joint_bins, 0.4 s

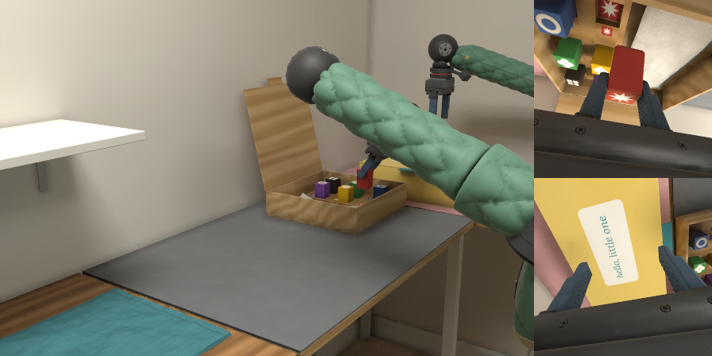R joints 126 80 -101 109 -77 110 -149, 605 -569 263, 0 0 -100, 0 100 0, 84. L joints 116 0 -106 101 -103 76 -76, 701 -274 130, 58 0 -82, -1 100 0, 35. Torso joints 461. Base. Camera -120 1277 564, 59 -77 -25, -80 -60 -1

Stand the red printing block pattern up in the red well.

128 128 128 128 128 128 128 195 123 116 126 118 125 127 131 63 128 128 128 128
